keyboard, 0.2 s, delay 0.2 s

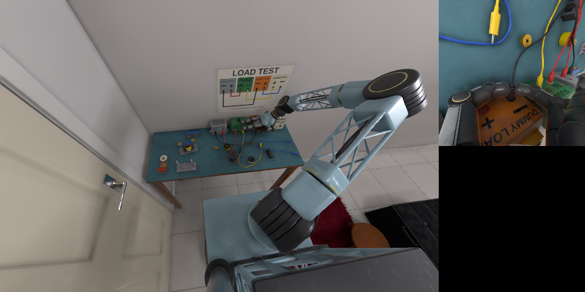R 250 834 692, -55 83 -4, -83 -55 -11, 8, tips 0 -16 157, 30 126 155, 0 15 161, -30 120 161. Camera 1665, 0 83 56, 100 0 0

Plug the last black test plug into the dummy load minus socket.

> z9 thumb 0 -5 1 middle 0 6 1
